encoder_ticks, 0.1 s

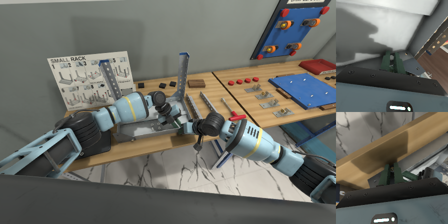R joints 63 31 -69 100 51 -57 50, 493 -40 22, 31 49 -82, -27 87 42, 12. L joints 79 13 -77 60 98 -65 -133, 522 -25 23, -17 -58 -80, 24 -81 54, 12. Torso joints 478. Base. Head 5 49. Camera 142 6 576, 66 5 -75, 8 -100 0
2766,2401,1265,3184,2633,1405,2621,12,2942,2192,1166,2735,3164,1309,537,12,478,0,0,2048,2101,2602

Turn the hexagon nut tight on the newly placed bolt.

2752,2410,1279,3172,2680,1442,2598,0,2941,2189,1167,2735,3167,1306,534,2,477,0,0,2048,2101,2602
